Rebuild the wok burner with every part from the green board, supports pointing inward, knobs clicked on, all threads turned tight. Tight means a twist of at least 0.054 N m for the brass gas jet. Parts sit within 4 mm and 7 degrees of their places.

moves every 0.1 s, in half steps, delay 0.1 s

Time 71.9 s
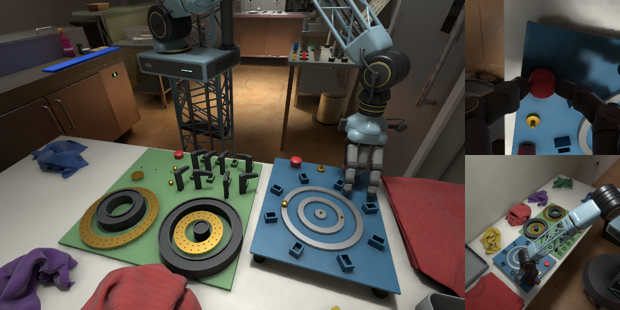C537 R586611383499600496483496402028t500473675i530597676m500524677r470597675e526474457

R498532499
hold
hold
R498516499
R498506499
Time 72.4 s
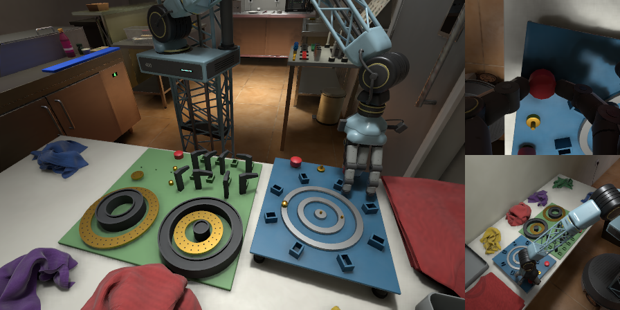C537 R586611383500600496483496402028t500473674i530595676m500524677r470595676e526474457

R500500500
R500496500
R500494500
hold
hold
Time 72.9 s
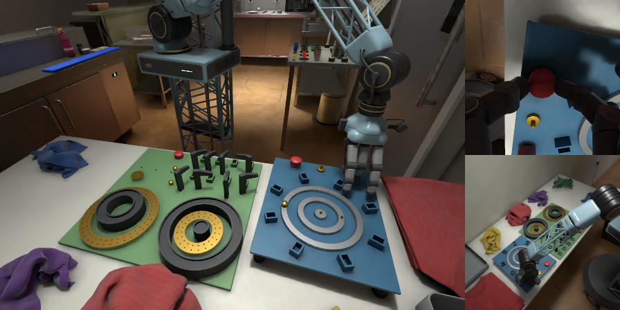C537 R586611383499600497483496402028t500472675i530595676m500524677r470595676e526474457

Rt500518494m500472489
R500494500t500501500m500499500
Rt500499500m500501500
R498494499
R498494499t500500499
R498494499t500500499i500502499m500500499r500502499
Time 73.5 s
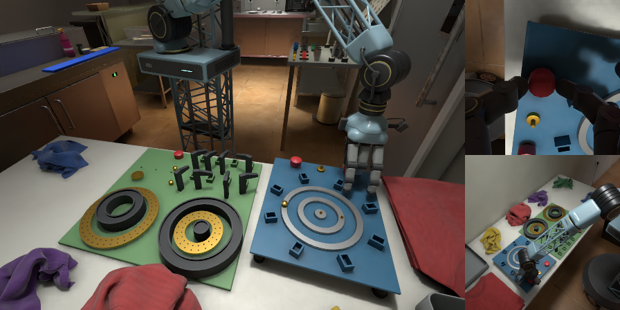C537 R586610383499600497483496402033t500470675i530595676m500526678r470595676e526473457

R500490500t500496500i500504498m500505500r500504498
R497482501t500490500i500516492m500510500r500516491
R487464506500502500500t500489501i500520489m500512501r500517490
R470450510500506500500i500516490r500516490
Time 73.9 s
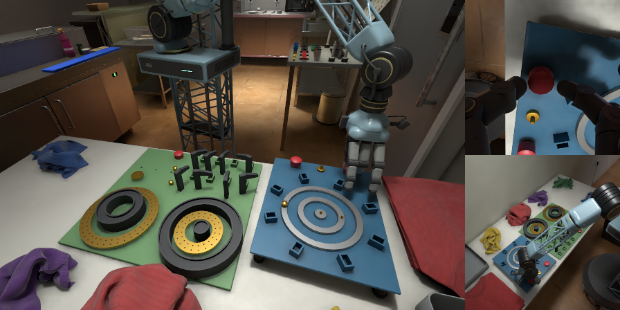C537 R586607383499600497483497402044t500465675i530605671m500532678r470605671e525470458

R439450517500514500500i500514490r500514490e472434526
R407462527502520501500i500510492r500511491e465426529
R390476533502522501500i500507494
R385482534500524500500r500504497
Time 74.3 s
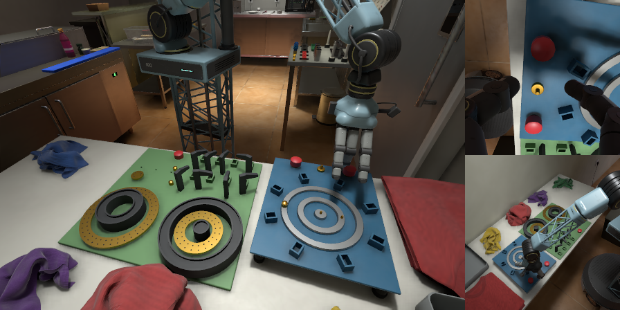C537 R572598387499600497472497404056t500459676i530622659m500539678r470621660e518456464

R386490532500524500500i500504496
R386492532502524501500r500501499
R383496533501524503500
R383498533501524503500
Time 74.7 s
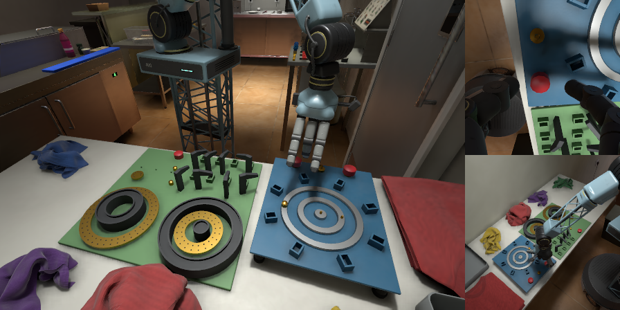C537 R549596394499600497456497410056t500459676i530621660m500539678r470623658e508443467

R385502534501524503500
R384502531502524501500r500503497
R386504532500524500500r500503497
R385504534499524502500r500503497e463470507
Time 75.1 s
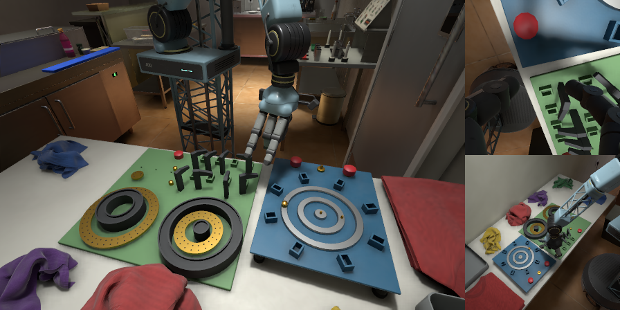C537 R525597401499600497442497419057t500459676i530621660m500539678r470620661e498435469

R387508534501524503500r500503497e465476506
R386510532502524501500r500503497e462478498
R384512531502524501500r500506494e456480491
R386510532499524502500r500507494
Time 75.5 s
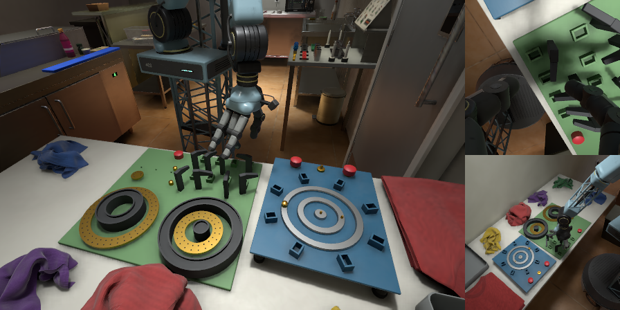C537 R502599408499600498428497430057t500459676i530621660m500539678r470618663e489430468

R387514534499524502500
R388516533500524500500r500505496
R386520532502524501500r500502498
R388522533502524501500r500501499
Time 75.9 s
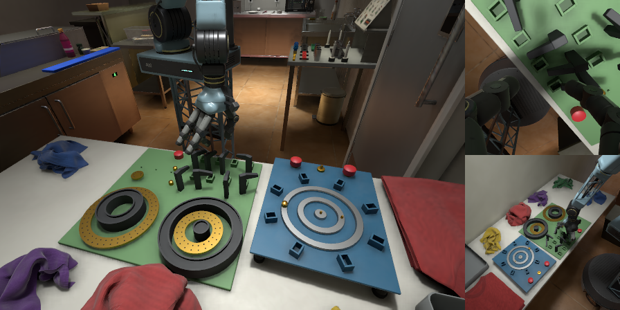C537 R479601414498600498418497443057t500459676i530621660m500539678r470624658e478427463

R390526533502522501500e447502461
R392528532499522502500e450508458
R403532528499520502500e454514454
R420534522500518500500e451518450
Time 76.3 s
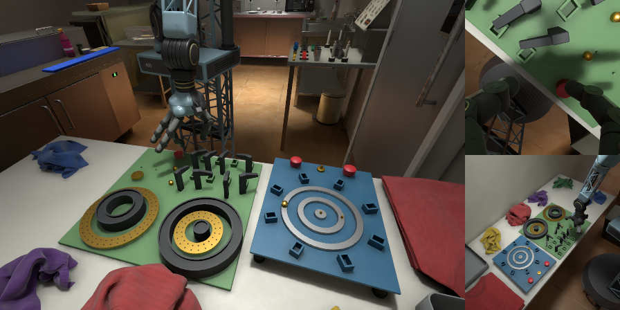C537 R456607421497600498410497457057t500459676i530621660m500539678r470624657e466428455

R439536517500514500500e448522451
R459534511500508500500e447520455
R478526506499504502500e460518465
R492518503e477512478
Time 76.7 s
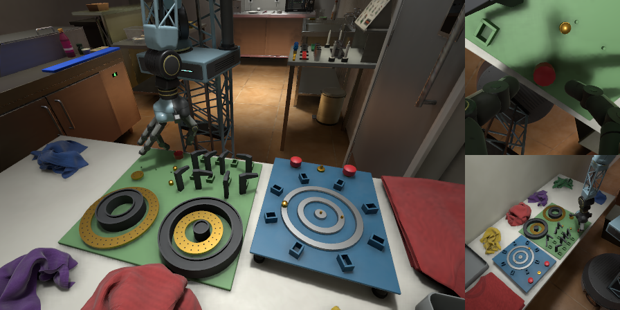C537 R445614424498600498406497465057t500459676i530621660m500539678r470624657e456432446

Re491506490
hold
R498500499
hold
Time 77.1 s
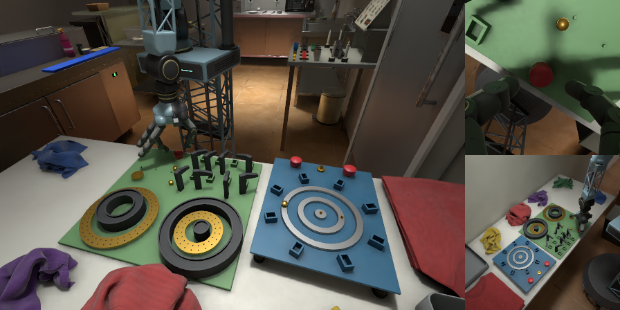C537 R445616424497600498406496466057t500459676i530621660m500539678r470624657e455433444

R500502500t500502500i500503497m500498500
R500506500503500499500t500505500m500495500
R500514500m500495500
R500524500t500505500i500504496m500494500
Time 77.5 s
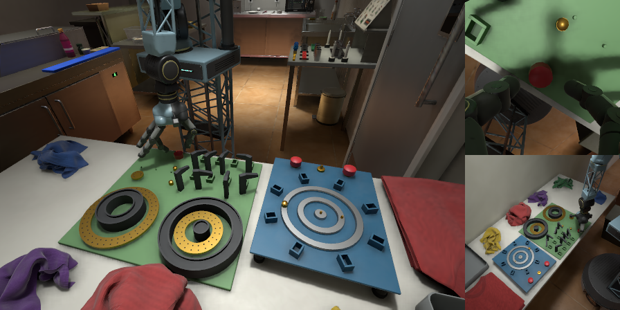C537 R444617424497600499406497465051t500461676i530620661m500536678r470624657e454434443

R500530500t500505500m500494500
R497526501t500505500m500495500
R500518500t500505500m500494500
Rt500505500m500495500
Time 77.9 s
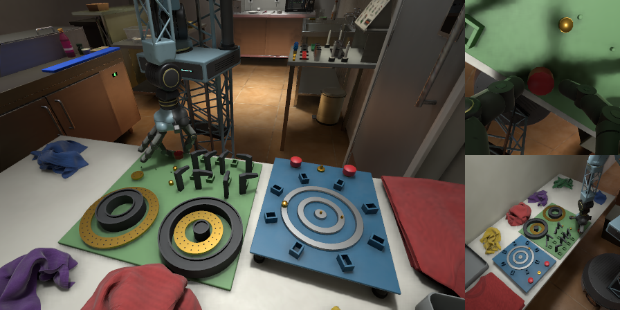C537 R444622424497600499406497465039t500467676i530620661m500529678r470624657e449438437

R500502500t500505500m500494500
Rt500505500m500494500
Rt500502500m500496499
Rt500504498i500502498m500492497r500497503
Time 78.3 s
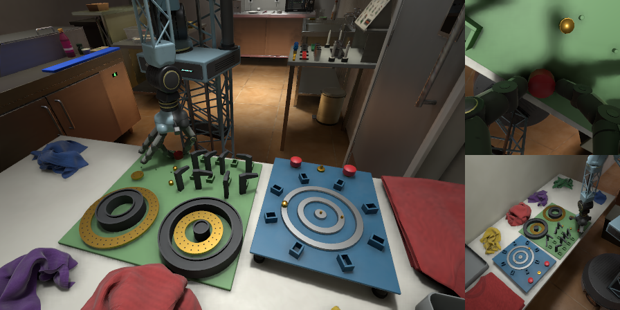C537 R444623424497600499406497466032t500470676i530620661m500526679r470624657e449438436

Rt500507497i500498502m500488495r500493506
Ri500494504r500493506
Rt500509498i500493505m500488497r500492506
R499492502i500493505r500492506
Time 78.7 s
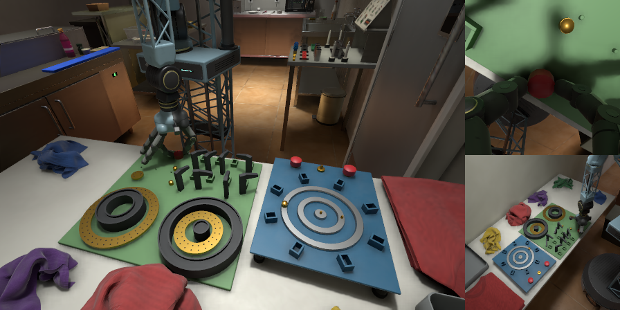C537 R444623424497600499406497466031t500470675i530615665m500524678r470618663e449439436

R500482500i500492505r500492506
R505460498t500508498i500492505m500488496r500492505
R512444496500502500500i500493504r500492505e557458566
R531440493500504500500i500493504r500494504e564458571
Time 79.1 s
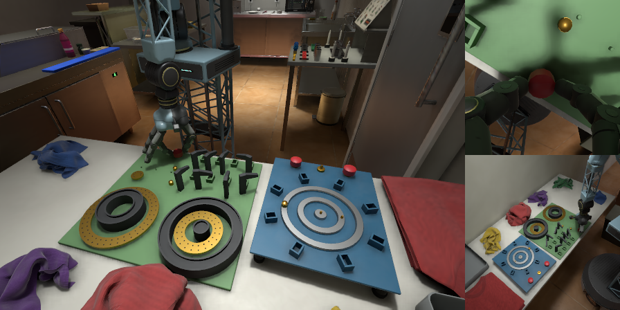C537 R445617424498600499406497466030t500471676i530606671m500525678r470608670e455433444

R543450489499506502500i500494503r500493504e565468565
R552456484499506502500i500495502r500496502e563476558
R568462480502508501500e560484554
R588464475502512501500i500496502r500498501e558488549
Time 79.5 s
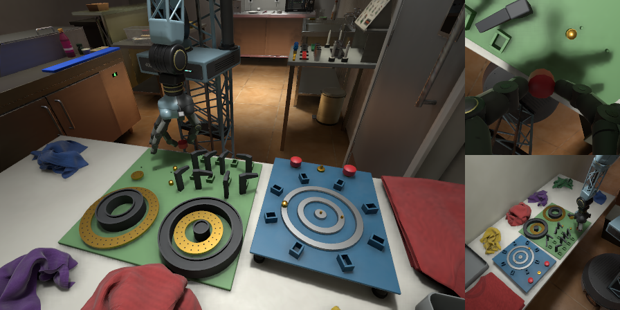C537 R454607422497600499405497470030t500471676i530598675m500525678r470601674e467427457

R603470470500512500500e558494543
R607474470500512500500i500497501r500497501e562500538
R606482472500514500500e566510533
R607486470500514500500
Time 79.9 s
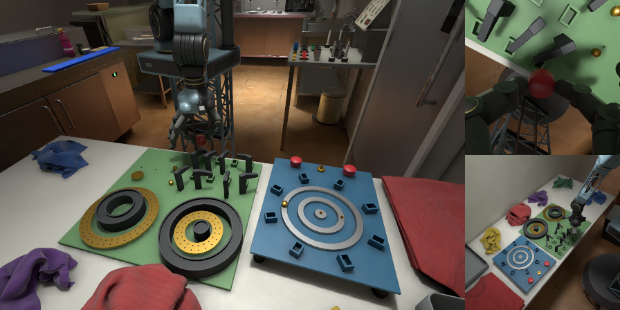C537 R475601416497600500402497478030t500471676i530595676m500525678r470598675e480427465

R610492469500514500500r500497501
R608494468500512500500
R607496470498512499500
R609496470498512499500
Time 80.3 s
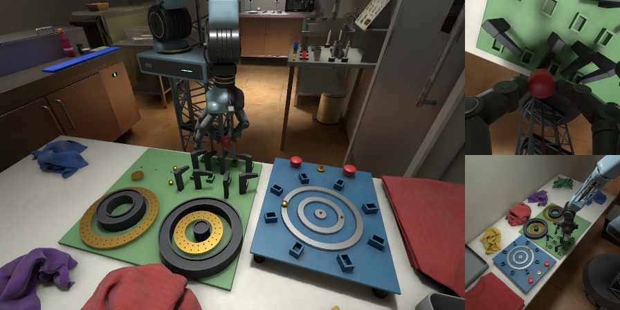C537 R497599409496600500401496487030t500471676i530594676m500525678r470596676e494432470

R609498470499514497500
R608502468501514498500
R607504470500512500500
R609504470498512499500
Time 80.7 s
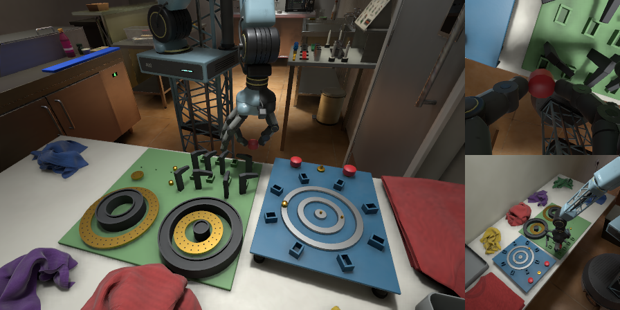C537 R519599403497600501400497497030t500471676i530594676m500525678r470595676e507440472

R609506470498512499500
R606508467499514497500
R605510469499514497500
R607512470499512497500
